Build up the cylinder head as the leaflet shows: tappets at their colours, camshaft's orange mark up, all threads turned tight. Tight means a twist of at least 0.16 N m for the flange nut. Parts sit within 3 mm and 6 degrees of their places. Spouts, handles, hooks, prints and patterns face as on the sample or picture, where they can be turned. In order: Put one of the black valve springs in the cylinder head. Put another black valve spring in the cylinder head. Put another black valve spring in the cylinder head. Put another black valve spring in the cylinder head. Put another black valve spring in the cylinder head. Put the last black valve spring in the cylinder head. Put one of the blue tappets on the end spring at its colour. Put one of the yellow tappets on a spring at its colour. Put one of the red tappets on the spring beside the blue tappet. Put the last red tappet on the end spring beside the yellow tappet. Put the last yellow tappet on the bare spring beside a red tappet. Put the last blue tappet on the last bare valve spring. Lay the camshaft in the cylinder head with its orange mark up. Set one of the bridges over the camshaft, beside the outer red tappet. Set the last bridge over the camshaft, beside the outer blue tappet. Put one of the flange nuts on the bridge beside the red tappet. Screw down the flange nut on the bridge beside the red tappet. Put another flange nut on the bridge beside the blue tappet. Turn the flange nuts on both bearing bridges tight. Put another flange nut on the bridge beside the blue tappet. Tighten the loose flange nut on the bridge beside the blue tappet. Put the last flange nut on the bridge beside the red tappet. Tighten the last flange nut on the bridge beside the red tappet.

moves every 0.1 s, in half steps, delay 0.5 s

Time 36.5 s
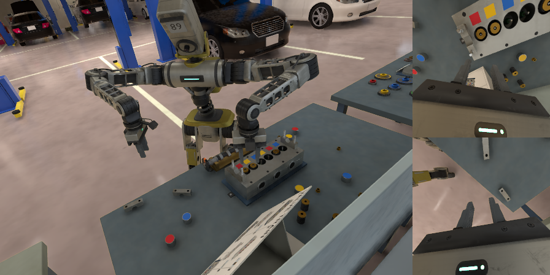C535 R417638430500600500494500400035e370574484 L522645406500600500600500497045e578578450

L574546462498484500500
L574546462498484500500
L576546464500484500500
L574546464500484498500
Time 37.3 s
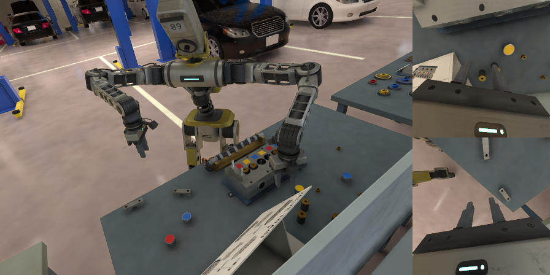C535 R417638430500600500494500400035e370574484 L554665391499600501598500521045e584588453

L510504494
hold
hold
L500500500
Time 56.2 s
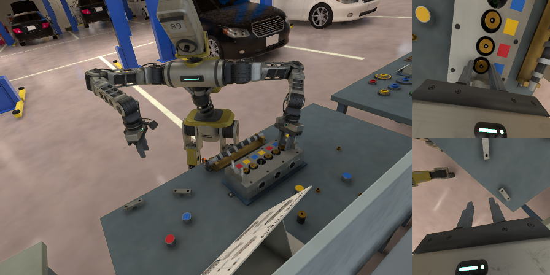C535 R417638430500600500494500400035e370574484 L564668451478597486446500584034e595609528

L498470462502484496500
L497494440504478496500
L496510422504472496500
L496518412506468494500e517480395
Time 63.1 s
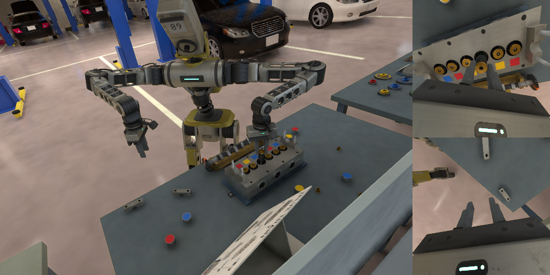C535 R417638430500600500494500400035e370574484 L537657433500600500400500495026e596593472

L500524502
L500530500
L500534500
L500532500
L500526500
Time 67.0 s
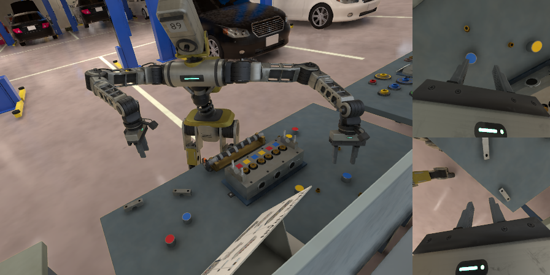C535 R417638430500600500494500400035e370574484 L617669415494597476402499520054e601604496

hold
hold
hold
L500512502
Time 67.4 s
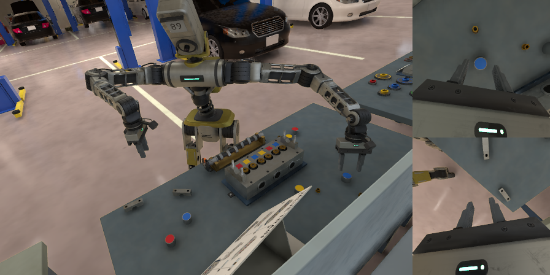C535 R417638430500600500494500400035e370574484 L620677414495597475402500521054e601604494

L500522502
L500530502498502500500e501488488
L498534500e499480486
L498532500e499488480
L500524500e497490486
L500514502
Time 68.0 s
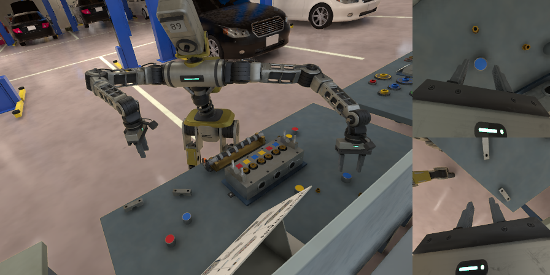C535 R417638430500600500494500400035e370574484 L620678414495597475402500521054e601604493

L500504500
hold
hold
L500500500500500500460
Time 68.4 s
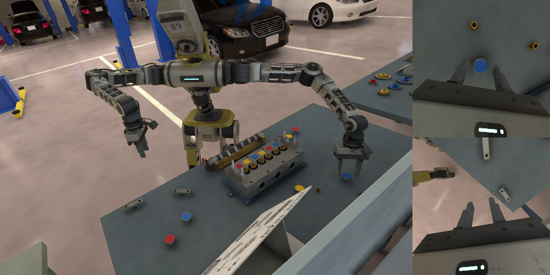C535 R417638430500600500494500400035e370574484 L620685414494596474402500522054e601601489

L500500500500500500460
L500500500500500500462
hold
hold
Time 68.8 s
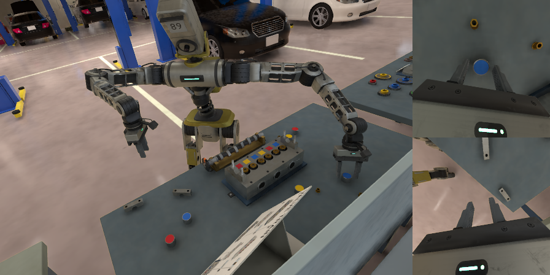C535 R417638430500600500494500400035e370574484 L620686414494596474402500522052e601600489

hold
L500488500
L500472500
L496446504
L490424506500502500500
L481410513500508500500
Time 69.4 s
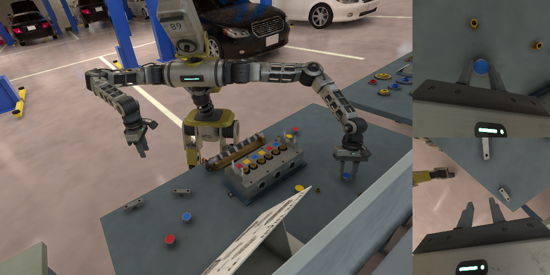C535 R417638430500600500494500400035e370574484 L620686414494596474402500522034e601600489

L471408519500512500500
L455416530500518500500
L438428541500526500500
L426446548502530500500
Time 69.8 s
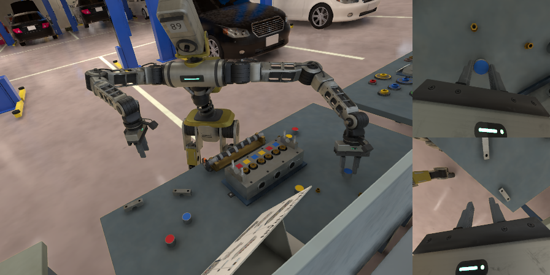C535 R417638430500600500494500400035e370574484 L619675415494596474403500522034e601600495

L418460552502532500500e494508552
L412468554500534502500e492512550
L413470556500536502500e492504542
L413470556502536502500e492504540
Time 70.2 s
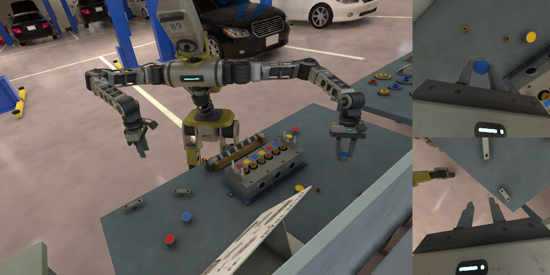C535 R417638430500600500494500400035e370574484 L610657421492596475406501535034e602600506

L413470556502536502500e492504534
L412474554500536502500e491504530
L414482554500534502500e491504526
L426506546502530502500e493506520
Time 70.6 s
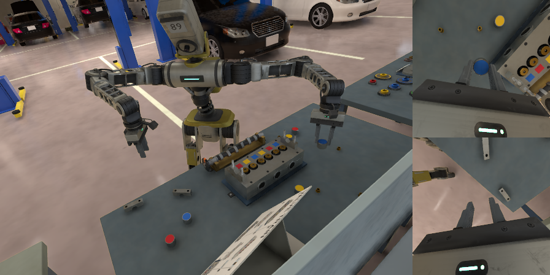C535 R417638430500600500494500400035e370574484 L592649433486597478418502557034e600601517

L442534537502524502500
L461558524500516502500
L479568513500508502500
L490554506
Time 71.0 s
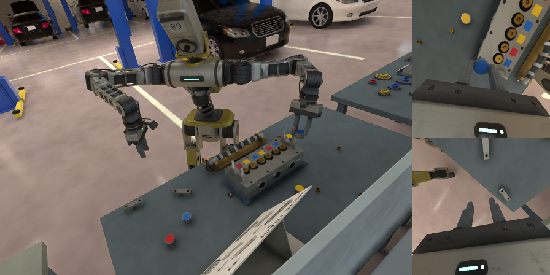C535 R417638430500600500494500400035e370574484 L574643445482597482435502576034e598602524

L496534502500502500500e500504502
L500516500e500508500
L500504498
hold
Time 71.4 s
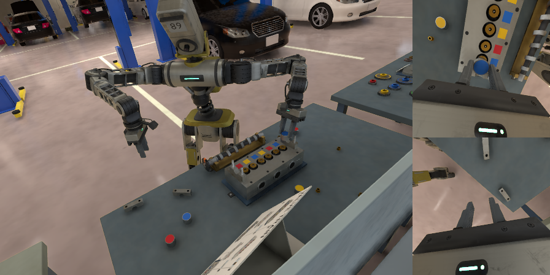C535 R417638430500600500494500400035e370574484 L565654450479597486445501584034e597602528

hold
hold
L498504500
L498512500500498502500
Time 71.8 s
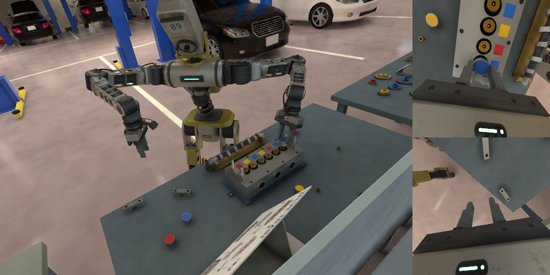C535 R417638430500600500494500400035e370574484 L564659451479597486446501584034e597603528

L500520500
L500524500
L498526500
L500526500
L500520500
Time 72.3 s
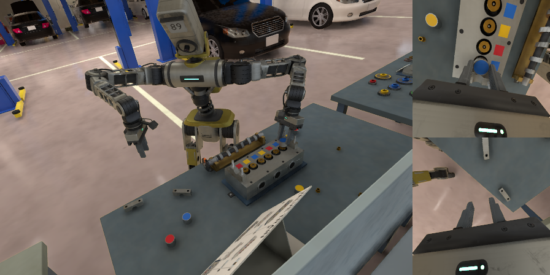C535 R417638430500600500494500400035e370574484 L564660451478597486446500584034e597603527

L500514500
hold
hold
hold
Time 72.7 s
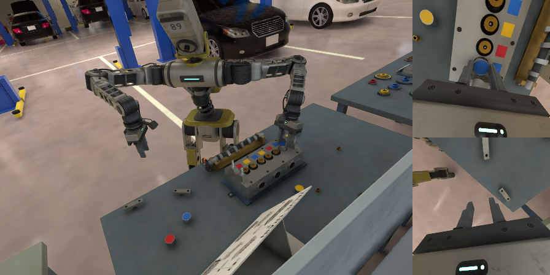C535 R417638430500600500494500400035e370574484 L564666451478597486445500584034e597602527

L500500500500500500510
L500500500500500500508
hold
hold
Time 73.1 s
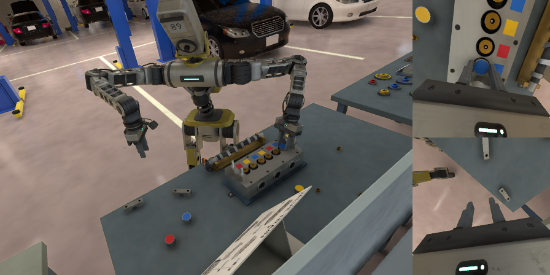C535 R417638430500600500494500400035e370574484 L564668451478597486445500584034e597602526

L500494500
L500482500e498504506
L500468496e498506500
L501454486502500498500e505500486
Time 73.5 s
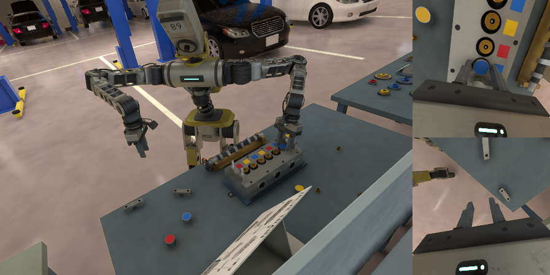C535 R417638430500600500494500400035e370574484 L564668451478597486445500584042e597602526

L502462468504500496511
L505484446506500492500
L508504424506500490500
L510516409507500488500
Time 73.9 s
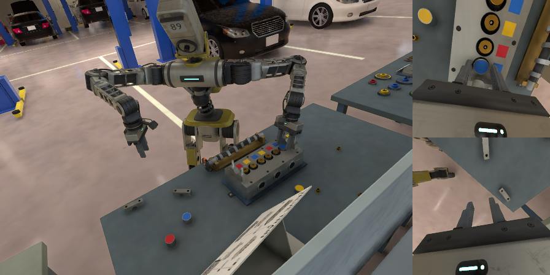C535 R417638430500600500494500400035e370574484 L564664450478597485445500584042e597603527

L509522403507500488500
L509522401507500488500
L509524403507500486500
L509526405507500486500
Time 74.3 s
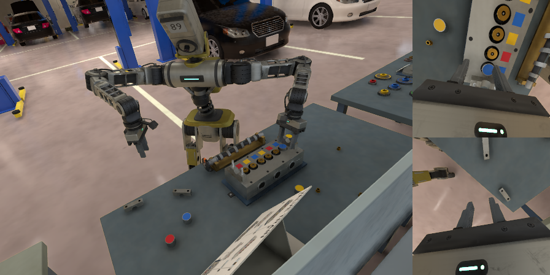C535 R417638430500600500494500400035e370574484 L565659439483598489445500584053e601600512

L508536420507500488500
L505552442504500492500
L504554468502500496500
L503542486
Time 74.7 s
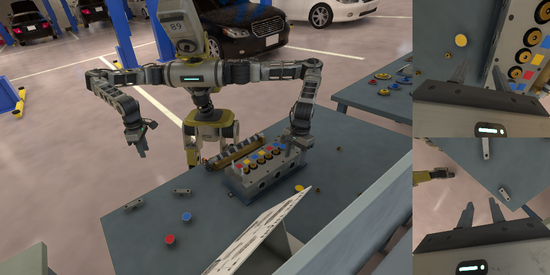C535 R417638430500600500494500400035e370574484 L567664418493600496445500584053e600596485

L502526498
L502510500
hold
hold
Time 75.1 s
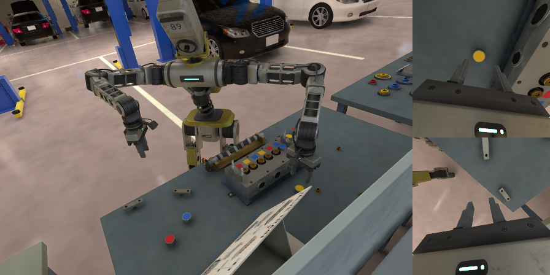C535 R417638430500600500494500400035e370574484 L569674404499600500445500584053e594595468

hold
hold
L500510500500502498500
L500522502
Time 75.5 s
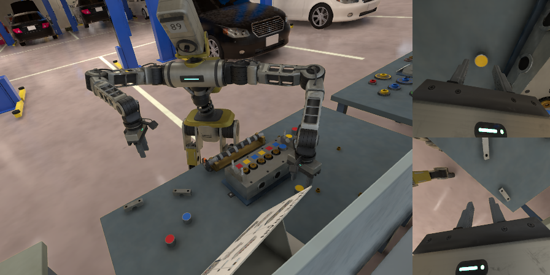C535 R417638430500600500494500400035e370574484 L569677404499600500445500584053e593595467

L500530502e495500486
L500532500e491498484
L500530498
L500524500
L500514502
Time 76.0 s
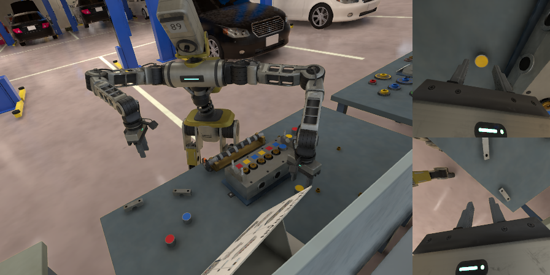C535 R417638430500600500494500400035e370574484 L569680404500600500446500584053e593595466

hold
L500500500
L500500500500500500460
L500500500500500500460
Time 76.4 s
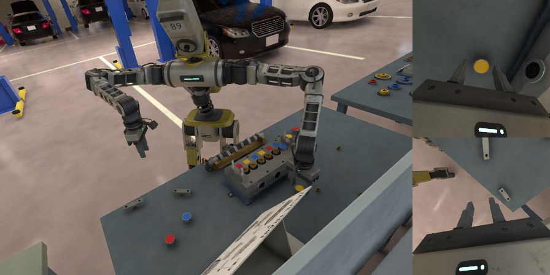C535 R417638430500600500494500400035e370574484 L569686404500600500446500584053e591596463

L500500500500500500460
L500500500500500500490
L500500500500500500490
L500500500500500500490
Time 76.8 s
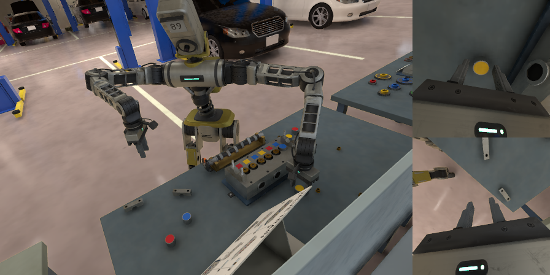C535 R417638430500600500494500400035e370574484 L569686404500600500446500584047e591596463

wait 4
L500486500
L498470500
L490444504
L479424511
L459418522
L441424531
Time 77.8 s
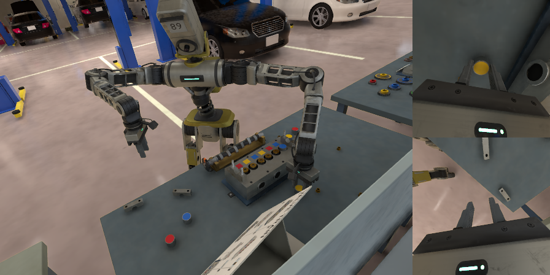C535 R417638430500600500494500400035e370574484 L569686404500600500446500584035e591596463

L426438540
L418450544
L414456546
L412458546
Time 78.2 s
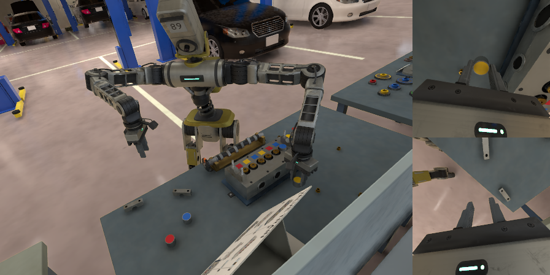C535 R417638430500600500494500400035e370574484 L564671407500600499446501584035e594594469

L414462546
Re500502500 L420468542e480482467
L436494533
L455520524
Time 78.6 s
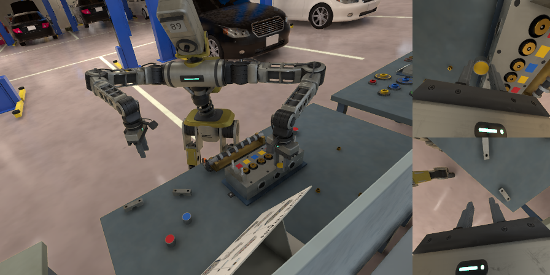C535 R417638430500600500494500400035e370574484 L547659416500600499446501584035e594593469

L475532515
L490530504
L498518500
hold
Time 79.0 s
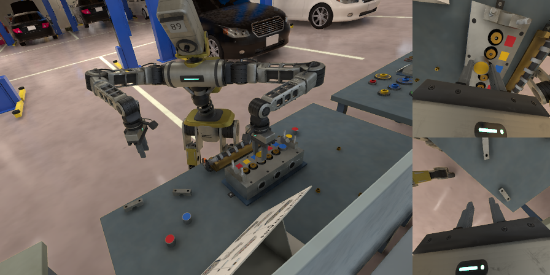C535 R417638430500600500494500400035e370574484 L530653424501600499446501584035e591590462

hold
hold
hold
L502504500
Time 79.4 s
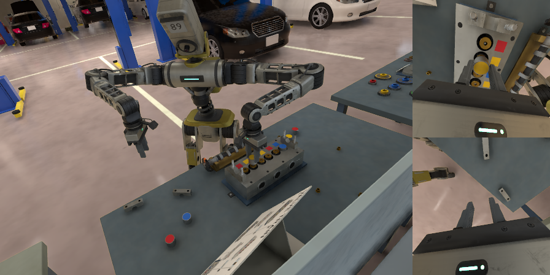C535 R417638430500600500494500400035e370574484 L526659426500600500446500584035e589591460

L502512500
L502520500
L500524500
L500526500
L500526500
L500522500
L500516500
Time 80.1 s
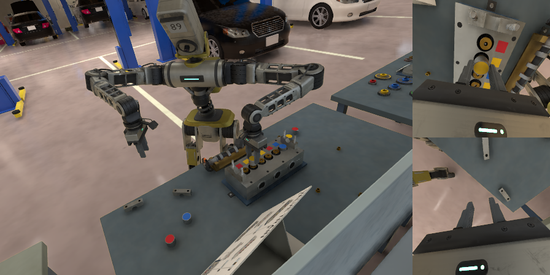C535 R417638430500600500494500400035e370574484 L527661426500600500446500584035e589591459

L500508500
hold
hold
L500498500500500500510
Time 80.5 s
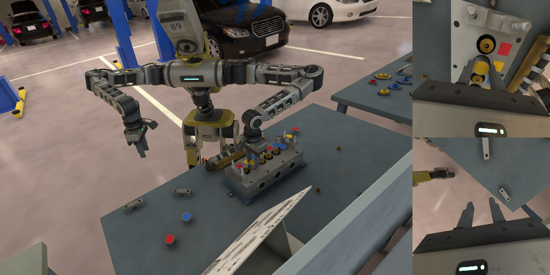C535 R417638430500600500494500400035e370574484 L527667426500600500446500584035e588592458

L500498500500500500508
hold
hold
hold
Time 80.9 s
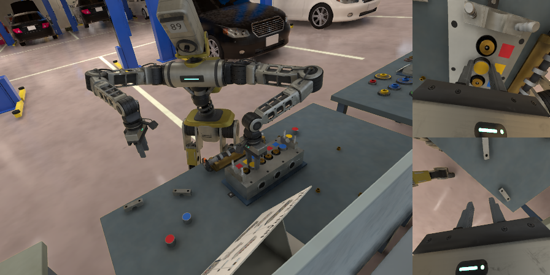C535 R417638430500600500494500400035e370574484 L527668426500600500446500584035e588593458

L500490500
L500474500
L498452492
L491434482
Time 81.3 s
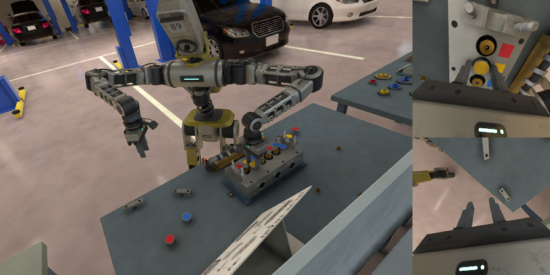C535 R417638430500600500494500400035e370574484 L527668426500600500446500584043e588593458

L482430459
L473434439e468472461
L471444435e464468460
L473452441
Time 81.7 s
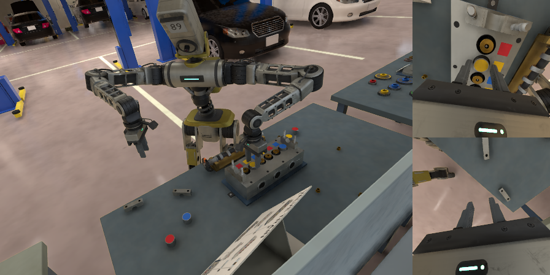C535 R417638430500600500494500400035e370574484 L526662426500600500446500584043e589592459

L480468457
L489480473
L495492488
hold
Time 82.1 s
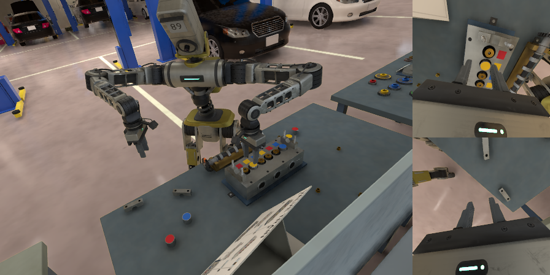C535 R417638430500600500494500400035e370574484 L521648414500600500446500584043e583586452

L500500500
hold
hold
B500500506
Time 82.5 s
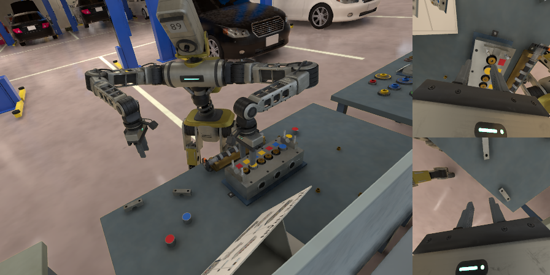C535 R417638430500600500494500400035e370574484 L519643408500600500446500584043e578584448

B500500515
B499500526
R502500500 B499500536
R502500500 L502500502 B499500546
B499500554
R502500500 L502500500500498500500 B499500561
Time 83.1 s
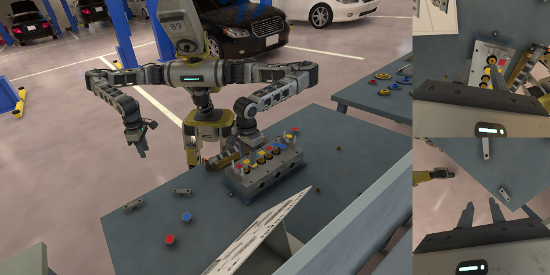C535 R418638429500600500495500400035e371574482 L520643408500600500445500584043e580584450

L502500500 B499500568
R502500500 B499500573
B499500576
L500500502 B498500578
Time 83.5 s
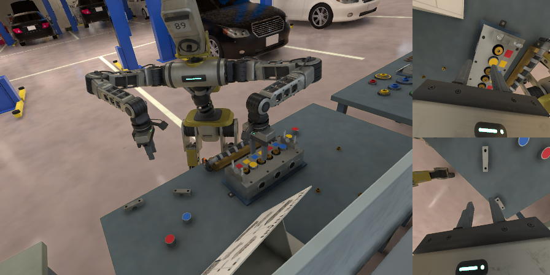C535 R430638423500600500507500400035e378574469 L534643415500600500436500576043e590584465

L500500502 B498500579
B498500578
B499500575
B499499571
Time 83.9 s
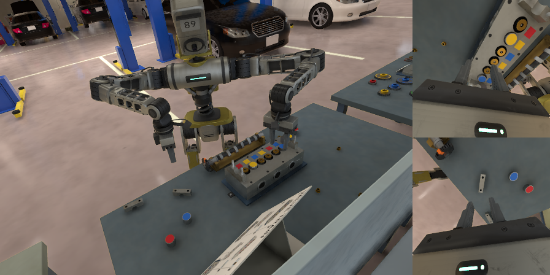C535 R454638416500600500528500404035e395574449 L558643429500600500420500561043e602584491

B499499566
B499500559
B499500551
L500500498 B499500542
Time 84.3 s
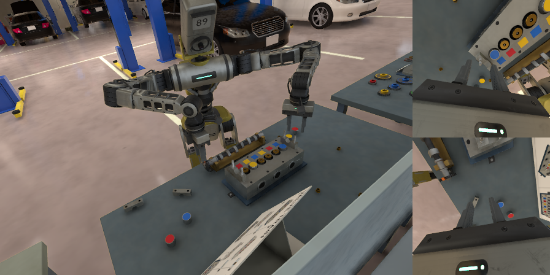C535 R482638414500600500550500413035e416574432 L580643452500600500408500540043e608584523

B499500533
R498500498 B500500523
B500500512
R498500498 L500500496
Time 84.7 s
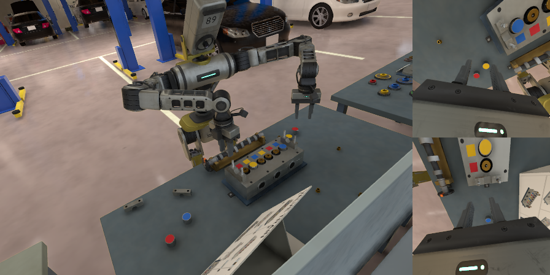C535 R505638418500600500566500425035e435574423 L593643474500600500402500521043e607584547

L498500498
hold
hold
hold
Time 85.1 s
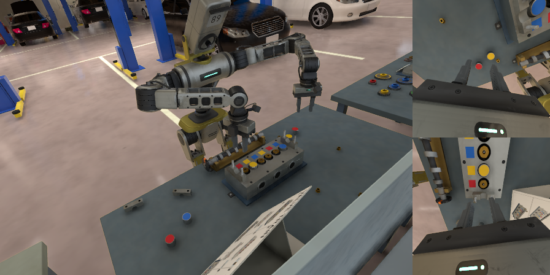C535 R515638421500600500572500431035e443574420 L597643484500600500401500513043e605584556

R492504492500500500519 L500508504500502500511
R479510485 L501518512500506500500
R463520472 L501534524500510500500
R448528458 L500550532500514500500
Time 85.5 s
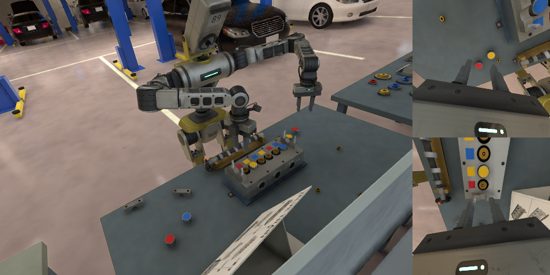C535 R515638421500600500572500431035e443574420 L597643484500600500401500512043e605584556

R435536447 L500566542500520500500
R429538443500498500500 L502578550500524500500
R425540442 L503584554500524500500
R427540441 L502580552498522500500
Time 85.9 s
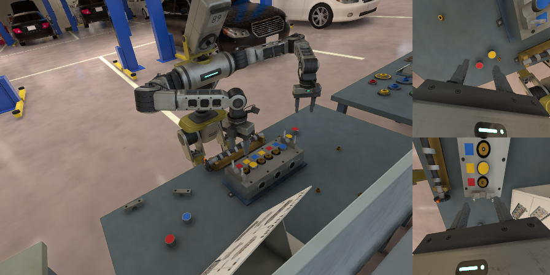C535 R510640417500600500572500431054e439576420 L597647487500600500401500517054e605586558

R427538441e450516508 L502570546500520500500
R427538441e454512510 L502558538500518500500
R427538441 L501540526500512500500
R425540442500498500500 L501524516500506500500
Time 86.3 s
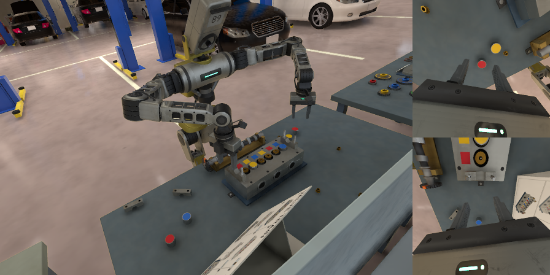C535 R495649405500600500573500432054e426581420 L598663497500600500405500532054e604591567

R427538441 L500510506
R427540441 L500502502
R427538441 L500500500500500500500
R427538441
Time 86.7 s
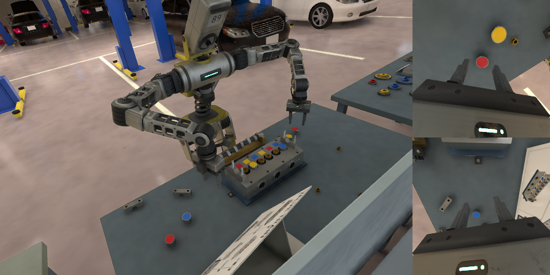C535 R479657392500600500573500432054e415585421 L598676506500600500410500544054e603595573

R427538441
R427538441
R433536447500498500500
R444532453
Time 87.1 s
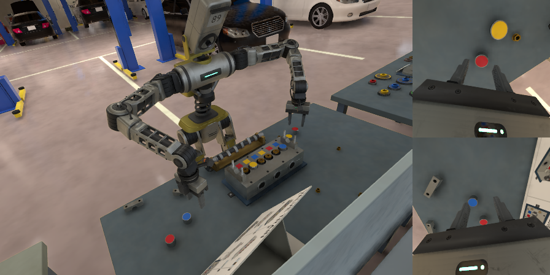C535 R463666379500600500574500432054e410590423 L598678507500600500411500545054e603595573

R458522466
R475512479
R488506491
hold
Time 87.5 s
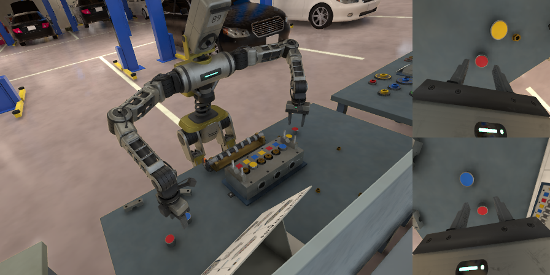C535 R448674367501600501574500433054e410595423 L598677507500600500411500545054e603595573

hold
hold
hold
R500508500 L500510502
